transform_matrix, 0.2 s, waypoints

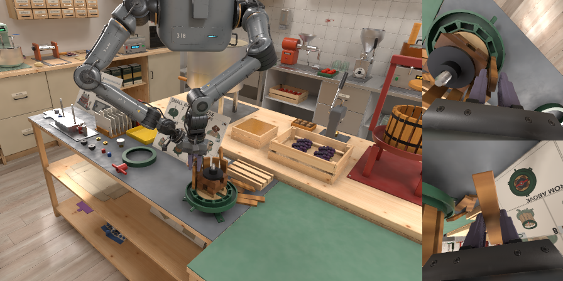R 200 -7 127, 0 70 -71, -100 0 0, 29. L 382 -56 174, 0 -1 -100, -39 -92 1, 24. Base. Camera 1358 -256 817, -86 23 -46, 23 97 5
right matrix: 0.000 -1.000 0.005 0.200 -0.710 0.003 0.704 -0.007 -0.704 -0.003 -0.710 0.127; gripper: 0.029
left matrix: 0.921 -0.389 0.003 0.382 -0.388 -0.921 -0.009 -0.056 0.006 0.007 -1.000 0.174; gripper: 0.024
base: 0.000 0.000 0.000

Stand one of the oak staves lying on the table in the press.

right matrix: 0.000 -1.000 0.006 0.200 -0.713 0.004 0.701 -0.039 -0.701 -0.005 -0.713 0.139; gripper: 0.000
left matrix: 0.925 -0.381 0.009 0.379 -0.381 -0.925 0.001 -0.055 0.008 -0.005 -1.000 0.204; gripper: 0.030
base: 0.000 0.000 -0.001
